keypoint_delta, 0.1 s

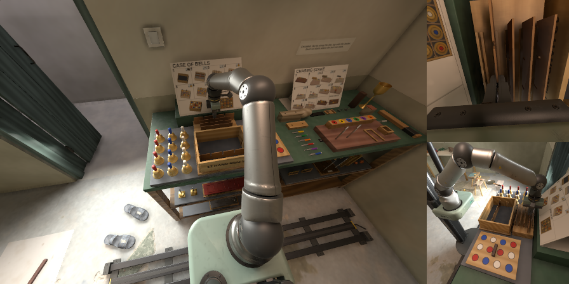R 6 582 680, 0 100 0, 19 0 -98, 2. Camera 703, 0 78 63, 100 0 0

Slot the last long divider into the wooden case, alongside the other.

R500478500501500496499500504
